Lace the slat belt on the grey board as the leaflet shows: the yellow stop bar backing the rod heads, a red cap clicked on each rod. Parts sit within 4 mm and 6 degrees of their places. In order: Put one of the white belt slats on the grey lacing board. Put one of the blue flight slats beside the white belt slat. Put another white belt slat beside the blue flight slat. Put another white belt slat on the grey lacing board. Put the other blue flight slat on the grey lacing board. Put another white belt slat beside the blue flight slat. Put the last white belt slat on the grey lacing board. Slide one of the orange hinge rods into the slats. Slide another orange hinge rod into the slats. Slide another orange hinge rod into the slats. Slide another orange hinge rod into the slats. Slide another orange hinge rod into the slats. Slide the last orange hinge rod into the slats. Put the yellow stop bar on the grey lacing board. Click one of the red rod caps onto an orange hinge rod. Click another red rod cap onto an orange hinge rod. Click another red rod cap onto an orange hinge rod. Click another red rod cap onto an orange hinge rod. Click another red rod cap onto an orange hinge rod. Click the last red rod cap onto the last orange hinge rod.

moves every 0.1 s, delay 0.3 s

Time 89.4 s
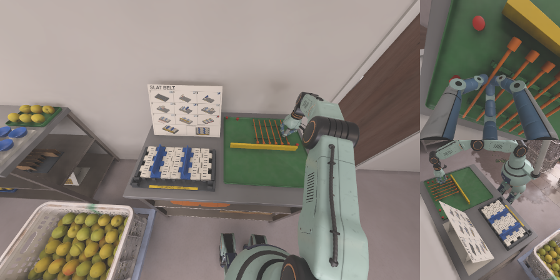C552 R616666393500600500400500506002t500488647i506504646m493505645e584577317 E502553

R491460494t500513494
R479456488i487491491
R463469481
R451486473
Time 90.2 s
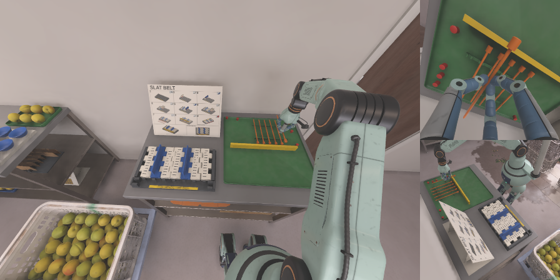C552 R595648382501600501400501506001t500488647i505504646m494505645e572546308 E502553

R443499469
R444499470
R445500470
R444500470
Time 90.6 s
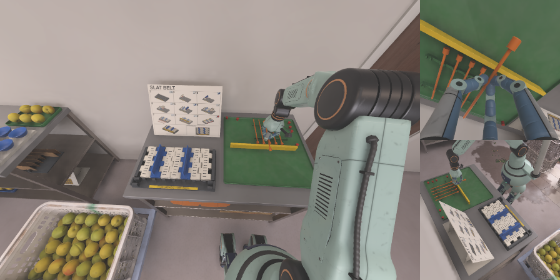C552 R571648368501600501400501506001t500488647i505504646m494505645e560533299 E502553

R444500470
R445500470
R444500469
R445499470
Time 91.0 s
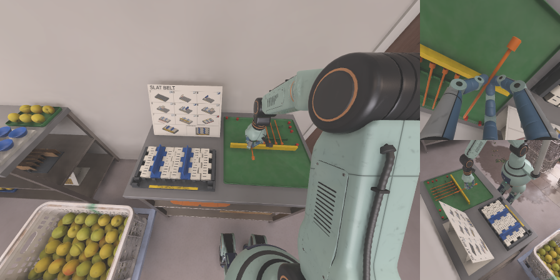C552 R547648355501600501400501506001t500488647i505504646m494505645e549526292 E502553

R444499470
R445500470
R444500470
R444500469
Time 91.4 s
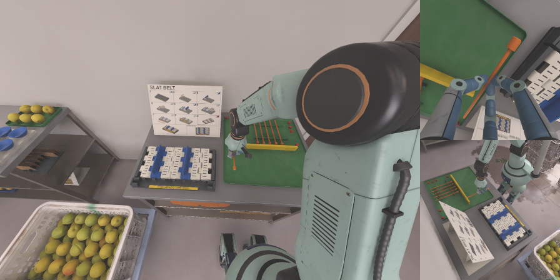C552 R522647341501600501400501506001t500488647i505504646m494505645e540521285 E502553

R444500469
R443500469500499501500
R444500470
R443500470
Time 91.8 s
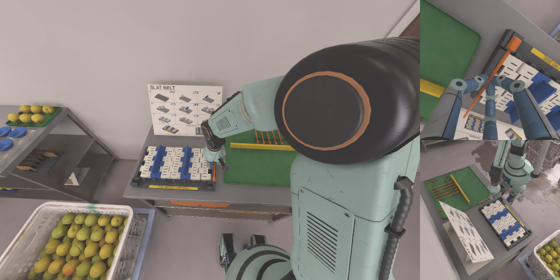C552 R495647326501600501400501506001t500488647i505504646m494505645e530520280 E502553

R443500469
R444500469
R444500469
R443500470
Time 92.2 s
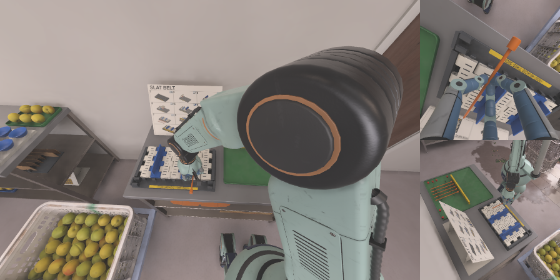C552 R474647314501600501400501505001t500488647i505504646m494505645e519522276 E502553

R443501470
R443501469
R445501470
R446504470
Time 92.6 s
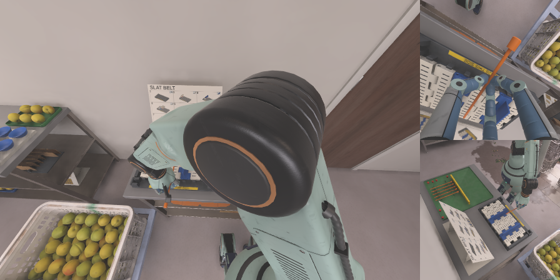C552 R449647301501600501400501505001t500488647i505504646m494505645e505526272 E502553

R453518474
R465532481
R481535490
R493530496
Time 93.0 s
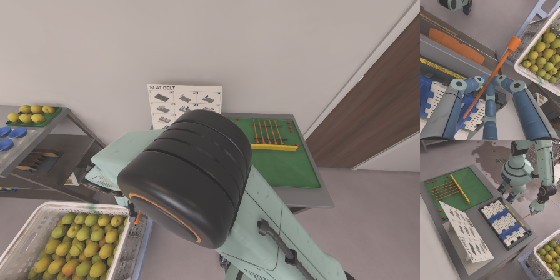C552 R424653288501600501400501505001t500488647i505504646m494505645e491535267 E502553

R499517500
R501508501
hold
hold
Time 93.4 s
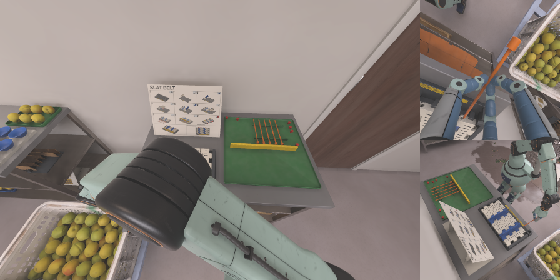C552 R421663286500600501400500505001t500488647i505504646m494505645e483543267 E502553

hold
R500499506
R500499512499501500500
R500500513
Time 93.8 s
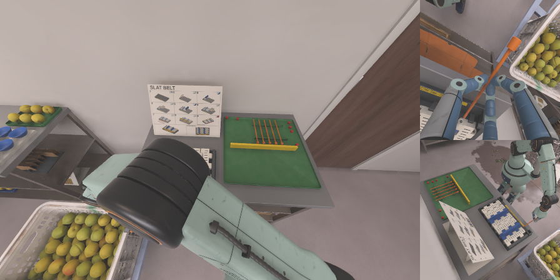C552 R421663286500600501400500505001t500488647i505504646m494505645e483544268 E502553

R501500511
R501500507
hold
hold
